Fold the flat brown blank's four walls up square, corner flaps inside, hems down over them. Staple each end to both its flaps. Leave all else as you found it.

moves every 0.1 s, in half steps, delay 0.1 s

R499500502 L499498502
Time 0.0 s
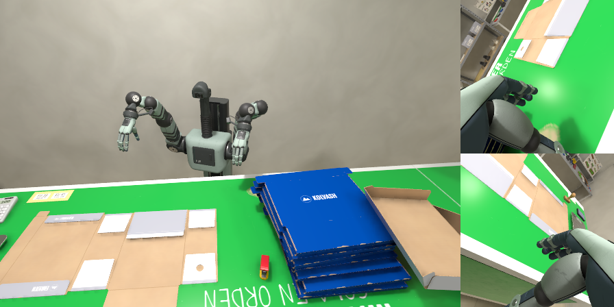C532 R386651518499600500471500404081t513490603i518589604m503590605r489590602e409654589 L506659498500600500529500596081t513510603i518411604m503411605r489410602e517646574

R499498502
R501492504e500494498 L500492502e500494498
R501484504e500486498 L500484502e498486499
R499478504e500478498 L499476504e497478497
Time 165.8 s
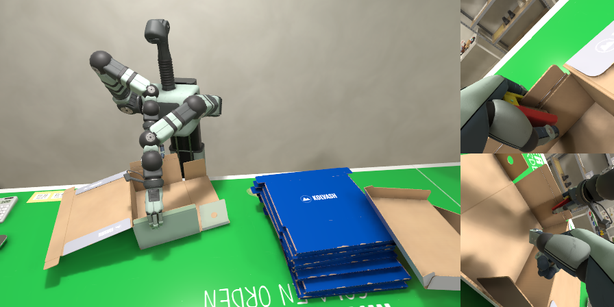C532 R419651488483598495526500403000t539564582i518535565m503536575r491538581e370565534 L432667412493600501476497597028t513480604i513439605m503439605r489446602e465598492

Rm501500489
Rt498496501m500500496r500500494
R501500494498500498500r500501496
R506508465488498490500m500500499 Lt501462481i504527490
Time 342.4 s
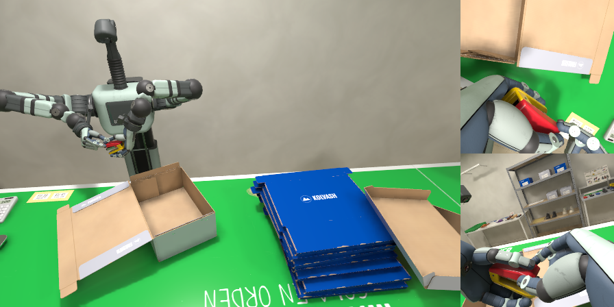C532 R382625472593533486489490401010t513525604i513556605m505538553r492536547e273594509 L385631469406535494465407514041t513491605i518437605m504437605r490440602e457593531

L495494505520510502500t500500499i500499500m500498500r500499500
L497496505518510502500t500503500i500496500m500496500r500496500
L497496504t500504501i500496500m500495500r500496500
L499496504502502500500t500502501i499496500m500496500
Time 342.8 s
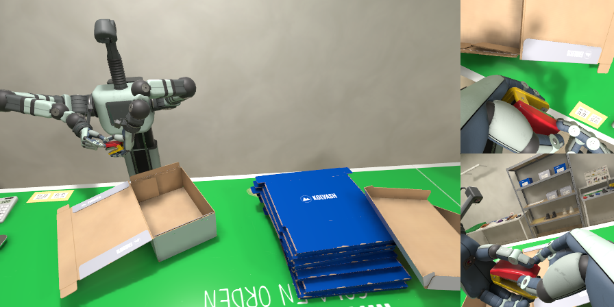C532 R382625472593533486489490401010t513525604i513556605m505538553r492536547e273594509 L384631470406534504466406504045t513491604i519434605m504433605r490438603e451591529

Li499498499
Lt500496500i499500500m500502500r500501500
Lt500495500m500505500
Lm499500500
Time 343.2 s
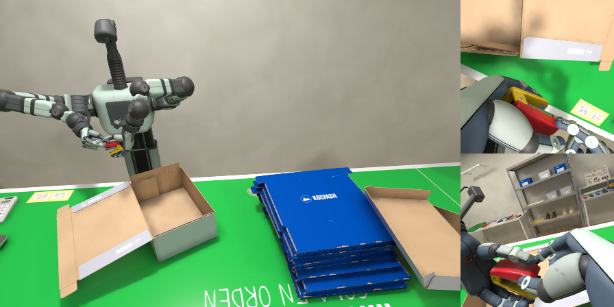C532 R382625472593533486489490401010t512525604i513556605m505538553r492536547e273594509 L384630470406534505466406503050t513493605i518430605m504430605r490436603e451590529

Lt500495500m500499500
Lt500495500
hold
Li500502500m500501500r500499500
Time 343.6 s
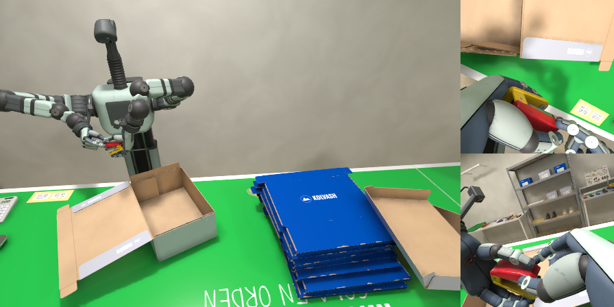C532 R382625472593533486489490401010t512525604i513556605m505538553r492536547e273594509 L384630470406534505466406503045t513487605i518430605m503429605r490437603e451590529

Lt500496499i500504500m500502500
hold
Lt500495499i500504500m500503500r500501500
Rt502522492i504476490 Li500504500m500503500
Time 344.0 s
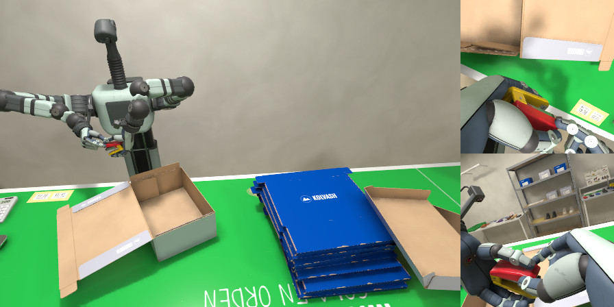C532 R382625472593533486489490401010t512525604i513556605m505538553r492536547e273594509 L384630470406534505466406503042t513485604i518432605m504430605r490436603e451590529

Lr500502500
Lt501495500m500502500
Lt501494500r500502500
hold
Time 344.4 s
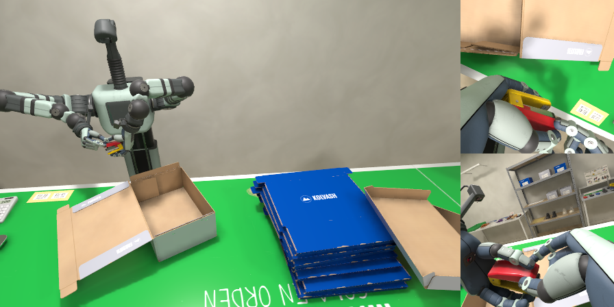C532 R382625472593533486489491401009t511525604i516556605m505538553r492536547e273594509 L384630470406534505466406503039t512485604i518435606m504432605r490437603e451590529

Rt505522492
Lt501497500i500501500
Rt507522492 Lt500500499i500501500m500501500r500499500
L502500502494498499500t500501500i500499500m500499500e509498508
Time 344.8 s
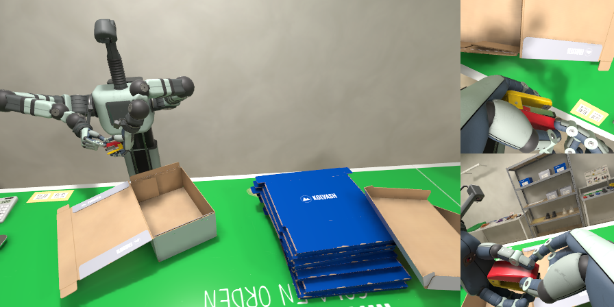C532 R382625472593533486489491401009t510525604i517555605m505538553r492536547e273594509 L384630470406534505466406503039t512485605i518435606m504432605r490439603e451590529

L504500503480496498500r500498500
L504498503476494497500t500499500i500498500m500498500r500498500
Rt507522492 Lt500499500r500498500
Lt500502500i500495500m500495500r500495500
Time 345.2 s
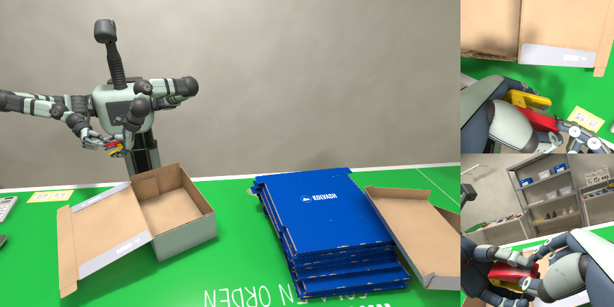C532 R382625472593533486489490401009t511525604i517555605m505538553r492536547e273594509 L385630470406535498465407514044t512488605i518432606m504430606r490437603e456591532

Rt508523492 Lt500503500i500496500m500496500
L498500502t501499500i500504500m500505500r500502500
Lt501499500i500504500
Lt501500500i500504500m500505500
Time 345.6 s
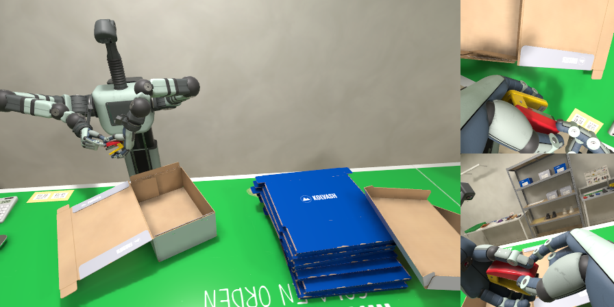C532 R382625472593533486489490401010t514524604i517555605m505538553r492536547e273594509 L385630469407535498465407513049t512490605i518430606m504428606r490433603e456591532

Li500505500m500505500
Lt500496499i500502499m500501499r500502500
Lt500493499i500503499m500501499
hold
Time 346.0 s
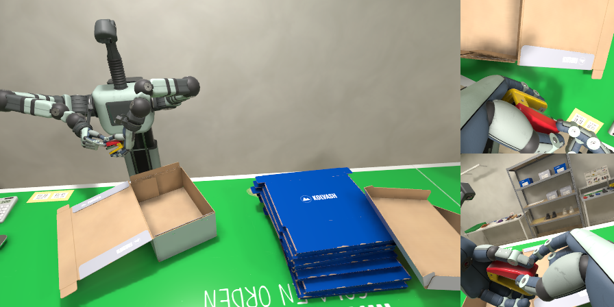C532 R382625472593533486489490401010t515524605i517555605m505538553r492536547e273594509 L385630470406535498465407513043t513490605i518435606m504434606r490437603e456591532

Li500503500m500503500r500501500
Li500504500m500502500r500501500
Lt501494500m500502500
Lr500502500
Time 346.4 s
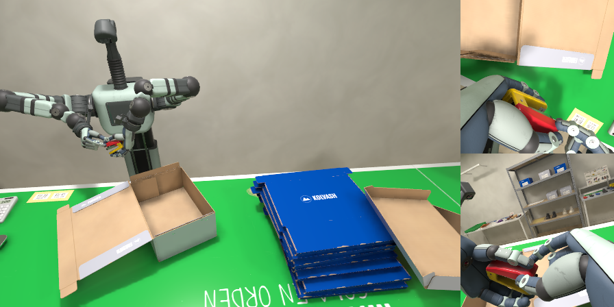C532 R382625472593533486489490401010t515524605i517555605m505538553r492536547e273594509 L385630469406535498465407513040t512488604i518436605m504435605r490439603e456591532

Lm500502500
Rt504522491
Rt502511497i499488496 Lt501490499i500505500m500502500
Rt500499500i500500501
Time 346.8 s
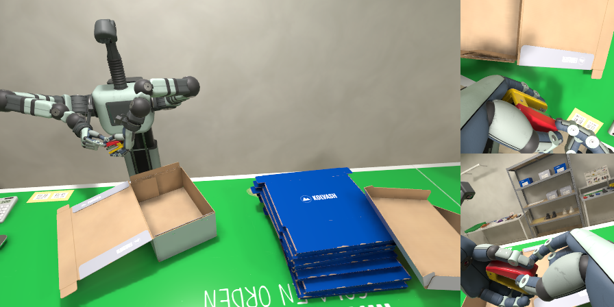C532 R382625472593533486489490401010t515524604i517555605m505538553r492536547e274594509 L385630470406535498465407514038t513487605i518437605m504436605r490441603e456591532

Ri500501500 Lt501488498i500506499m500503499r500501500
Li499506499m500504499r500502500
Rt500499500i501501499 Lt500493499i499504499r500503500
Rt500498500i501502500 Lt500497500i500503500m500502500
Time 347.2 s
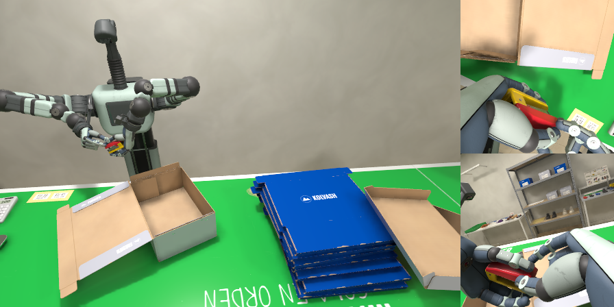C532 R382625472593533486489490401011t515523604i516557605m505538553r492536547e273594509 L385630469407535498465407513030t513482604i518440605m504439605r490442602e456591532

Rt500493500i500506500m500499502r500499502 Lt499498500i500502500
Rt499490500i498509500m500499506r500499504 Lt499498500i500501500m500500501
Rt498492500i497507500m500498506r500499504 Lt500498500
Ri497504500m500500505r500499505 Lt500499500i500501500
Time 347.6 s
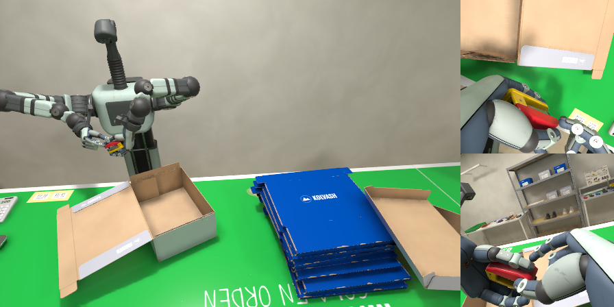C532 R382625472593533486489490401019t515518605i516562605m505537555r492535548e273594509 L385630469406535498465407513032t512483605i518439605m504439605r490444602e456591532

Ri498500500m500501504r500499504 Li500501500
Rm500501503r500499504
R480492506i499500500 Lt500493499i500505499m500502499
R449480510m500500501 Lt501489498i500507498m500503498
